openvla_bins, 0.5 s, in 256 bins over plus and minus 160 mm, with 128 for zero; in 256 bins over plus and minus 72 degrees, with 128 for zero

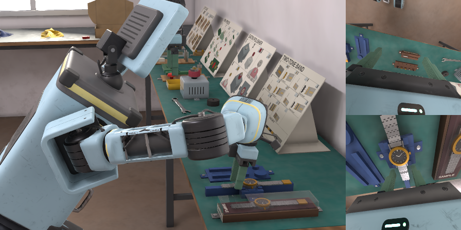R 183 191 1503, -18 94 29, 14 32 -94, 42. L -1 -162 1786, 0 95 31, -13 -31 94, 110. Base. Camera 693, 0 -95 -31

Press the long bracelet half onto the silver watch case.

130 116 124 129 121 125 103 128 128 128 128 128 128 255 128 128 128
